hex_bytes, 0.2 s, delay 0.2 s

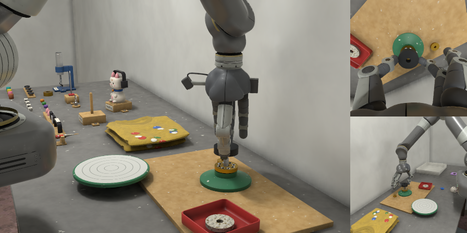R 114 346 974, 0 100 1, 22 0 97, 50, tips 0 -38 176, 30 95 176, 0 35 178, -30 94 176. Camera 453, 0 28 96, 100 1 0

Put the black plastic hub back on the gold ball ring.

804800841800800800C4E800800800800800800800800800800800800
